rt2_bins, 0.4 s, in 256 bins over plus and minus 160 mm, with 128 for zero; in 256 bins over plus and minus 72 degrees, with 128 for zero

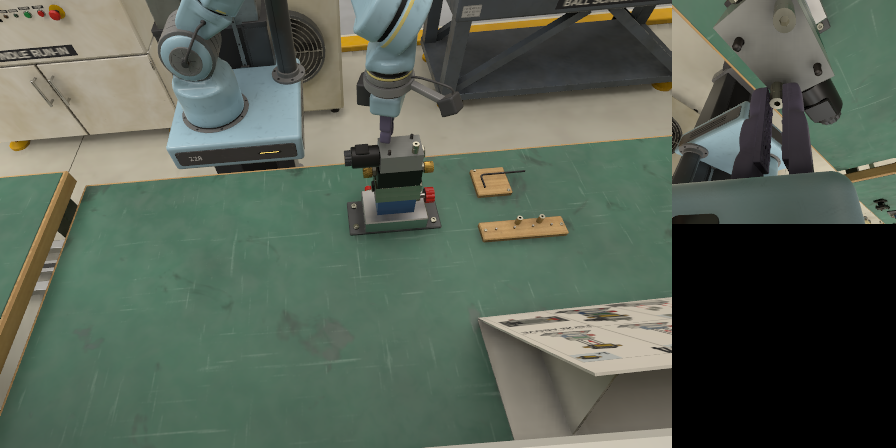R 412 373 215, 2 1 -100, 94 -34 2, 9. Base. Camera 873 287 654, -56 -1 -83, 6 100 -5

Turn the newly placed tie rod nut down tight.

0 128 130 127 128 128 116 254 128 128 128
